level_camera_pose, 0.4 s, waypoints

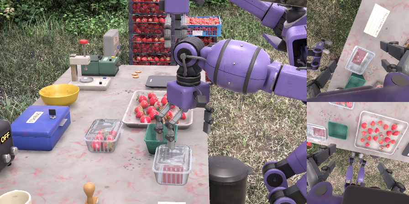R 78 345 1457, 0 100 0, 10 0 99, 128. L 87 519 1052, -1 100 2, -85 0 -53, 128. Camera 678, 0 36 93, 100 1 0
R520586614500600500510500599128 L522630513499600502415500447128

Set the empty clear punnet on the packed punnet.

R520587614500600500510500599128 L515642520497600501400497492128
